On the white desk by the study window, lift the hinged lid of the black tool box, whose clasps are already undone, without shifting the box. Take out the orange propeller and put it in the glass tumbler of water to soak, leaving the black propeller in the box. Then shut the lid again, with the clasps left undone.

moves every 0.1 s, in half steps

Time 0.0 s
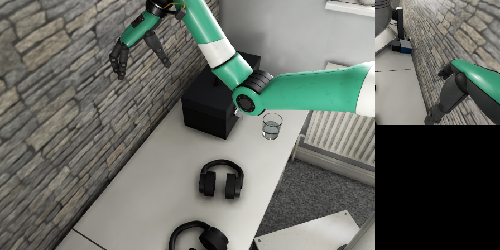C548 R458635436500600500403500474119t521486652i530630654m506630655

hold
R509504504500502502500t500506501i500494501m500494500
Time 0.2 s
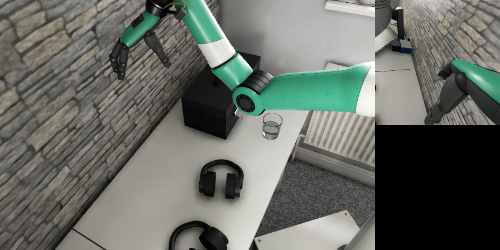C548 R458635436500600500403500474119t521487652i530629654m506630655

R522514512500508506500t500511501i500489501m500488500
R545528526502516515500t500511501i500488501m500488500
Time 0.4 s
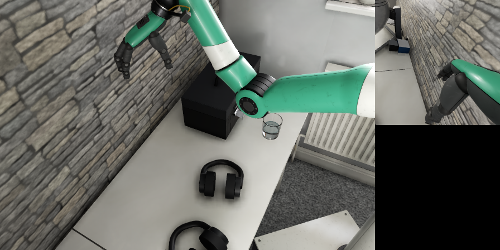C548 R461637438496600500402496478106t522495653i530621655m506622654

R568542540503522521500t500512500i500489500m500488500
R586554551502526525500t500512500i500489500m500488500
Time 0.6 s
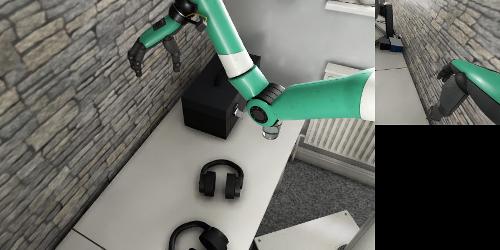C548 R469642443487599502402487487093t522501653i530614655m506615654

R591560555504528526500t500511500i500490500m500489500
R593562555504528524500i500496500m500497500
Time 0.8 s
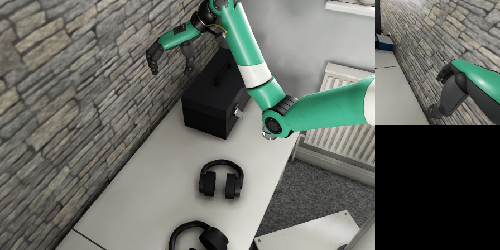C548 R479649449477597506403477498079t521508653i530607655m506608654

R593562555502526523500t500501500m500499500
R591562556503522521500t500502500i500499500m500498500
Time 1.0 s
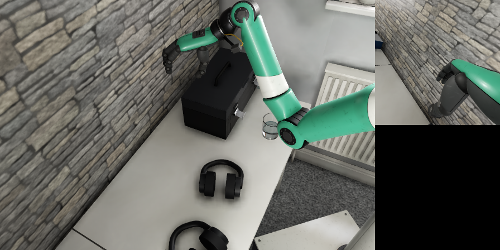C548 R489656456469595509405468507079t522509653i530608655m506608654

R591562556503522519500t500511500i500492500m500494500
R591562555502520517500t500501500i500499500m500498500
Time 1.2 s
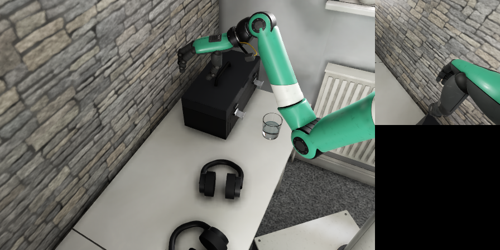C548 R499662462463592512409461515069t522515653i530603655m506605655

R591562555502518515500t500505500i500497500m500498500
R591562556503516513500t500495500i500503500m500501500
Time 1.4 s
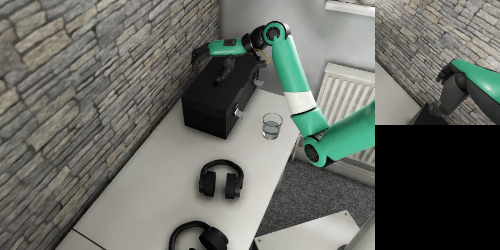C548 R509669469458589516413456520070t521514653i530604655m506605655

R589562556501514511500m500501500
R589562556501514511500
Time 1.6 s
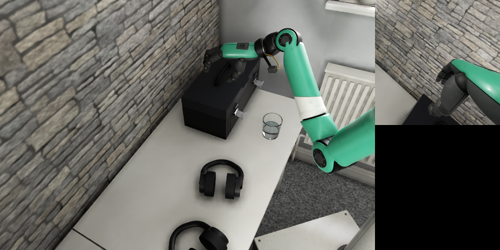C548 R519676475455587518416451524073t521512653i530605655m506605654

R589562556501512511500
R589560556502512509500
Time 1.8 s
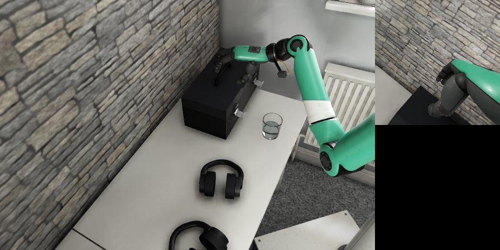C548 R529682481452585521419447528074t521511653i530606655m506606654

R589560556502512509500
R589562556502512509500
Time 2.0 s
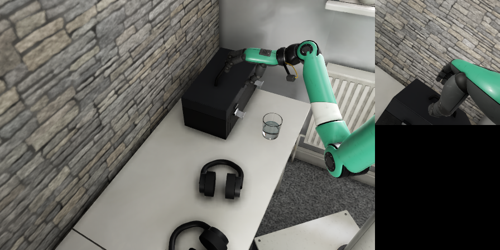C548 R539689488449583523423444531074t521511653i530606655m506606654

R589562556502512509500
R584556551500512508500
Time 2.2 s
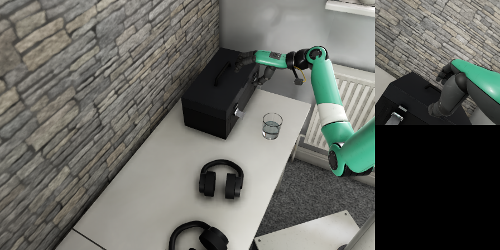C548 R548696494447581526427441534075t521511653i530606655m506606654

R573548546500510506500
R553536534501508504500
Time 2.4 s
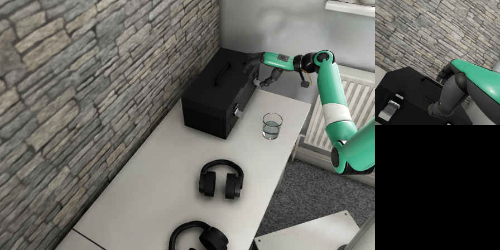C548 R556701499445579528430439536075t521511653i530606655m506606654

R534522521
R518512511500502500500
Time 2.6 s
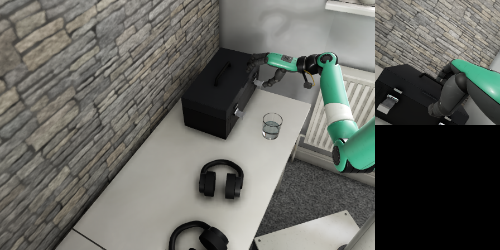C548 R559703501445579528430438537075t521511653i530606655m506606654

hold
hold
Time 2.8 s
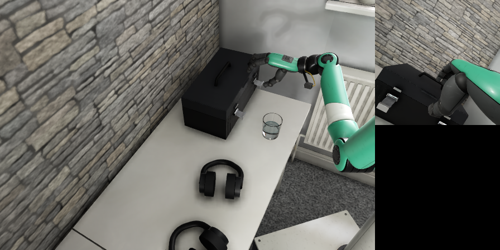C548 R559703501445579528431438537075t521511653i530606655m506606654

hold
R498500500502500500500
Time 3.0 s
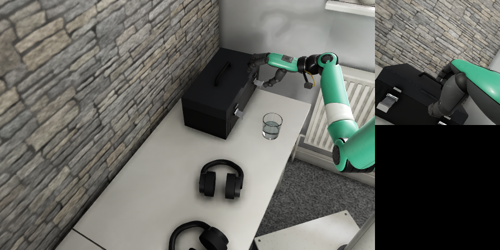C548 R559703501445579529431438537075t521511653i530606655m506606654

R494504500505500505500
R489512503507500514500
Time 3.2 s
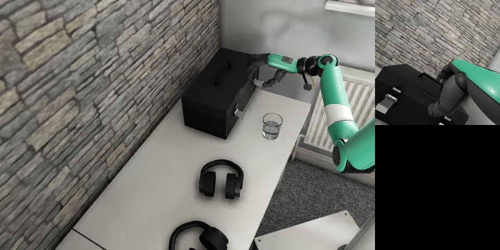C548 R558704501443576530433435536075t521511653i530606655m506606654

R480522507514500526500
R470530511521502538500
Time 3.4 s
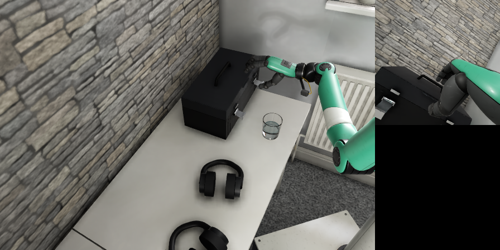C548 R555706502434567535441426531075t521511653i530606655m506606654

R465534514523502541500
R467532516521502538500
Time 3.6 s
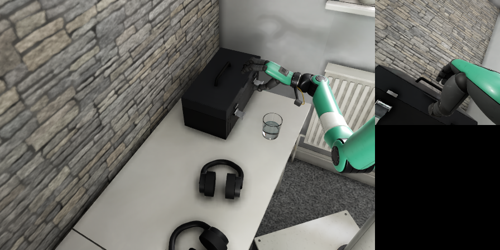C548 R551709504425553540454415525075t521511653i530606655m506606654

R466520518516502527500
R469506517509502515500
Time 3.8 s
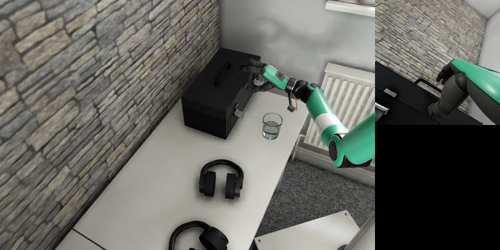C548 R547711506421543543462410521075t521511653i530606655m506606654

R479490511
R488474505
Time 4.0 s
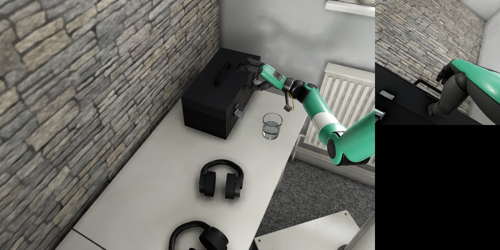C548 R545709507420542543463409520077t521508653i530606655m506606654

R493458504
R490446506
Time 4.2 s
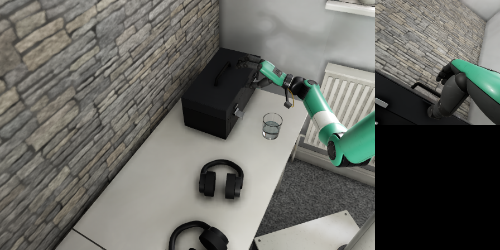C548 R544705508421543543462410521082t521504653i530606655m506606654

R486438507t500505500
R483434508t500510500
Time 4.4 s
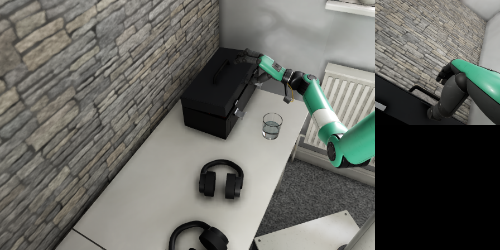C548 R543698509421543543462410521083t521502653i530606655m506606654

R485444509t501512500
R490460506t501513500
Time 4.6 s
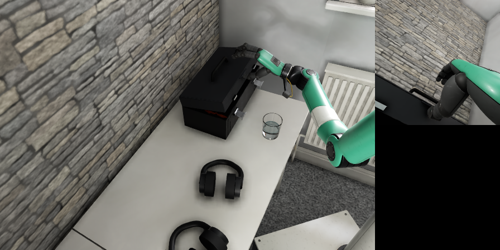C548 R541693509421543543462410521081t521504653i530606655m506606654

R505490497t501514500
R519512490t501514500
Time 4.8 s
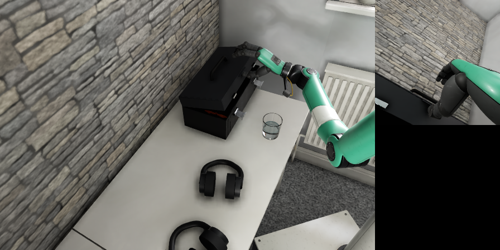C548 R542693509421543543462410520075t522511653i530606655m506606654

R517514490t500512500
Rt500503500
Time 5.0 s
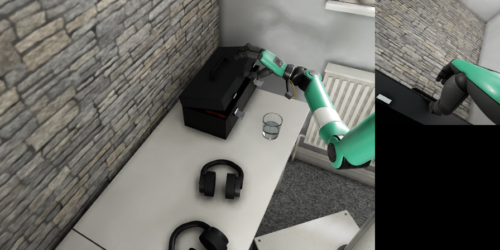C548 R544694508421542544463409520067t522518653i530606655m506606654

Rt499495501
Rt500493501
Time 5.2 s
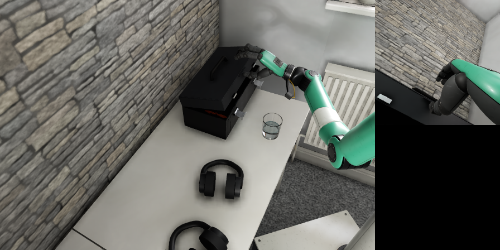C548 R544694508421542543463409520070t521515653i530606655m506606654

R502506500t500494500
R507524498
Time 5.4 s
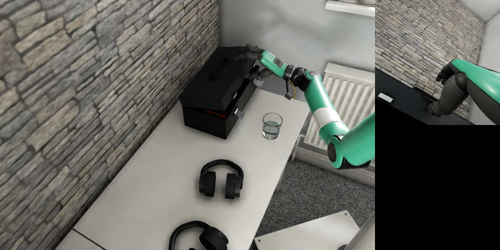C548 R544695508421542543463409520074t521512653i530606655m506606654

R512544493
R510558494t500499500
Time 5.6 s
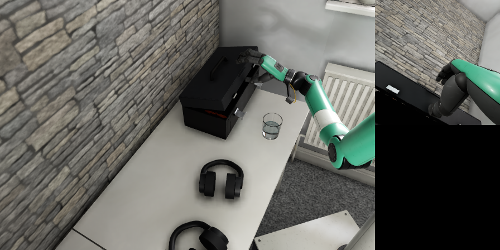C548 R546701507421542543463409520075t521511653i530606655m506606654

R500562500
R474546514
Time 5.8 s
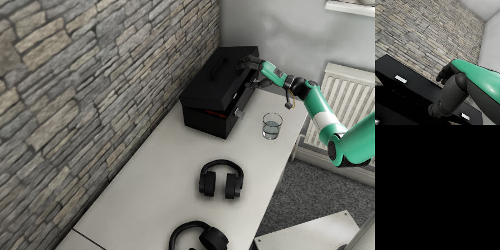C548 R545708507420542543463409520075t521510653i530606655m506606654

R452522527
R457486524
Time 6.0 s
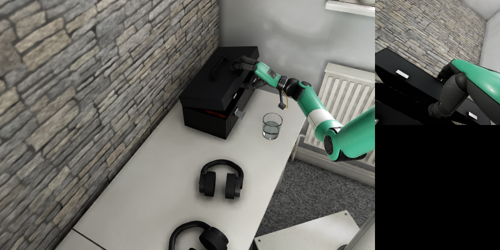C548 R539709511420542543463409520075t521510653i530606655m506606654

R471456515
R476432512497500495500
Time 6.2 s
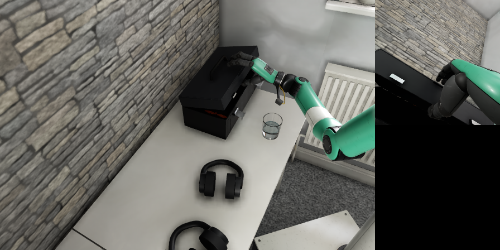C548 R536704512421543543462410521080t521505653i530606655m506606654

R473416516496500493500
R466412518496500491500t500506501
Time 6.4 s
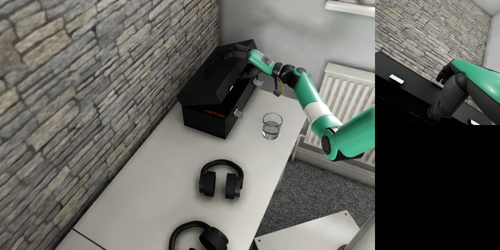C548 R533694514422547542459412523081t522505653i530606655m506606654

R462418521495500488500t500508501
R457424524495500488500t500509501
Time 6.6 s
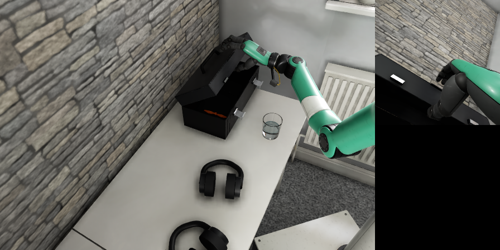C548 R528686517424551541455414524080t522505653i530606655m506606654

R452432527494500490500t500511500
R447442530494500490500
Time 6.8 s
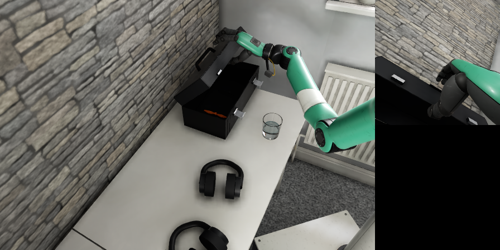C548 R523680520426554540452416526079t521506653i530606655m506606654

R444448531494500490500t500511500
R440454532495500488500t500510500
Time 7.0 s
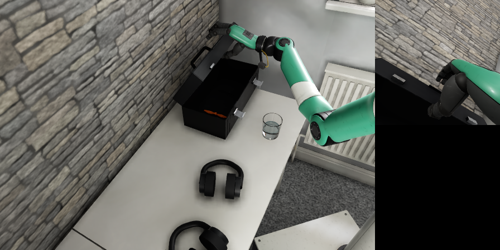C548 R516675523428558538449418528078t521508653i530606655m506606654

R437458535495502488500t500510500
R435468537494502490500t500511500
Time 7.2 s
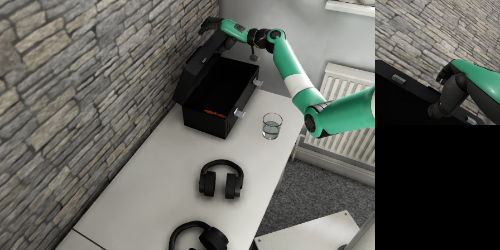C548 R509672527431561537446421530077t521508653i530606655m506606654

R435474537494500490500
R440480532496500491500t500511499
